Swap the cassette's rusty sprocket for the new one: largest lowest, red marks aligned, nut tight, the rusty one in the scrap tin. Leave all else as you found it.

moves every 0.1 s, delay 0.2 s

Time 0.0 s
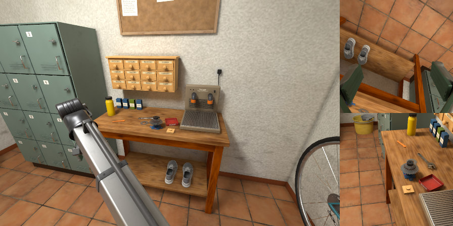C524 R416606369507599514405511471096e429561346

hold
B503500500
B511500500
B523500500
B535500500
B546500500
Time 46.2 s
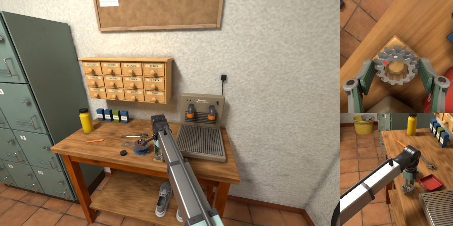C525 R482651419500600500446500584066e490600396

hold
R500501500500500500520
hold
hold
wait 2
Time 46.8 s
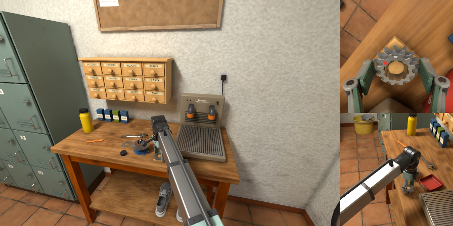C525 R482651419500600500446500584072e490600396

hold
R500498500
R500491500
R500482500501501501500
R497471502508508504500
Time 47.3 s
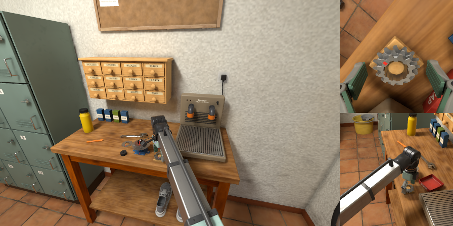C525 R482651419500600500446500584086e490600396

R493464505514517508500
R486461509518525511500
R478461514519529513500
R469465519515531513500
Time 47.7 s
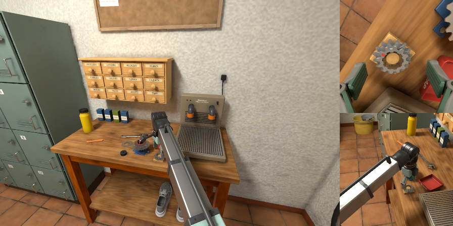C525 R482644419497600507452493588086e491594393

R461468522510533513500
R456475525501534510500
R453482526493534507500
R454492525486533503500
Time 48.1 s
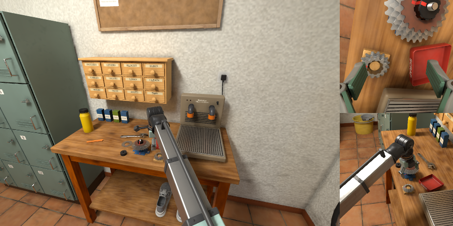C525 R471631426489595528492471595086e488585388

R457501523481532500500
R465512517479529497500
R475521512479526495500
R485529507484517495500
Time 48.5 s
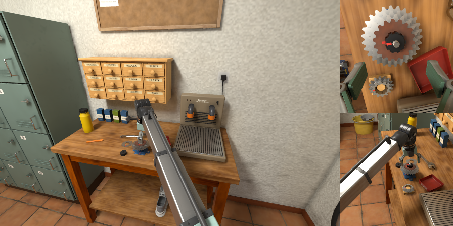C525 R457628433494598516528486595086e472580400

R493531503491509497500
R498523500
R500514499
hold
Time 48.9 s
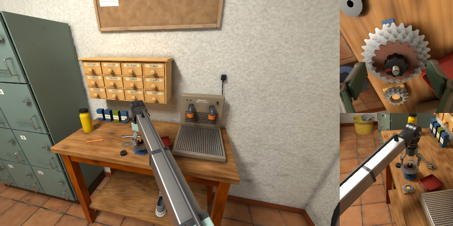C525 R452637436500600500545500589086e462585414

hold
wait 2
R500500500500500500460
R500500500500500500460
R500499500500500500460
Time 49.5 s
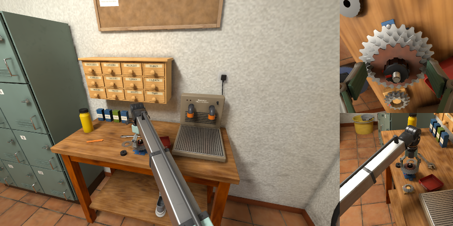C525 R452639436500600500546500589086e462589414

R500499500500500500460
R500500500500500500490
R500500500500500500490
R500496500500500500490
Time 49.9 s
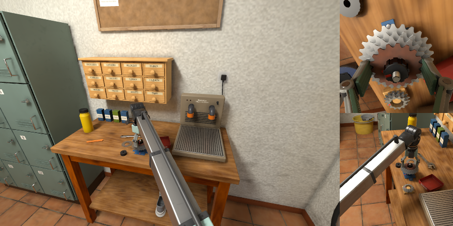C525 R452639436500600500546500589074e462588414

R500488500
R500480500
R500475500
R507474504502501501500
R520475512507503502500
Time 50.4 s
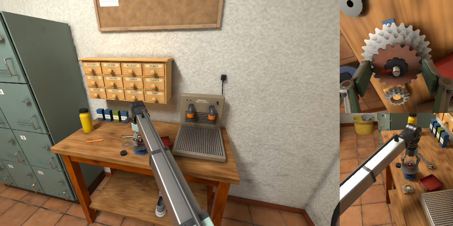C525 R452635436500600500546500589074e462586414

R535483521511505504500
R548496529514507505500
R556510534516507505500
R559520536517507506500
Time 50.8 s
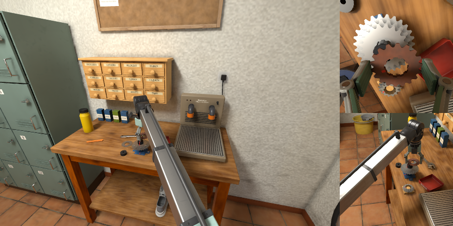C525 R456628439498600506548496588074e467579414

R557524533516507505500
R552524530515507505500
R539520523512505504500
R523513514
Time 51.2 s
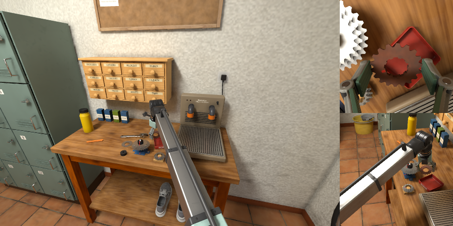C525 R477634451492596525556483581074e486585414

hold
hold
hold
R500506500494501499500
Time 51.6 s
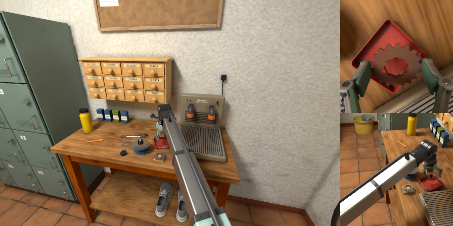C525 R484638456491594533559478577074e496591413

R500512501489501497500
R500518501483500495500
R500521501479500494500
R499522500478500494500
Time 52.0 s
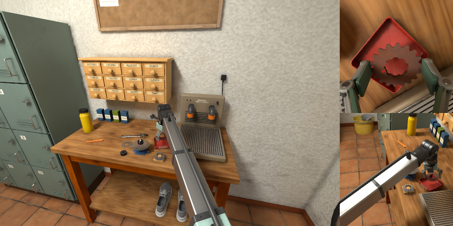C525 R485640456493596527560482578074e496592416

R499522500480500495500
R500525500486500496500
R500528500492500498500
R500523500
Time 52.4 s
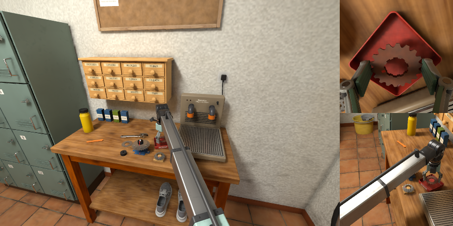C525 R484647456499600505559497581074e492595428

R500513500
hold
hold
hold
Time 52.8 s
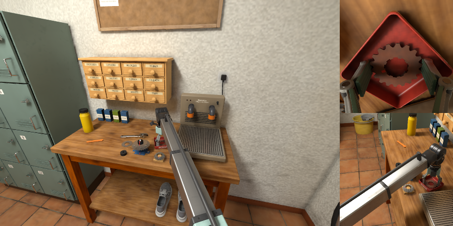C525 R484654456500600500559500581074e491602432

hold
hold
R500500500500500500510
R500500500500500500509
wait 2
R500493500
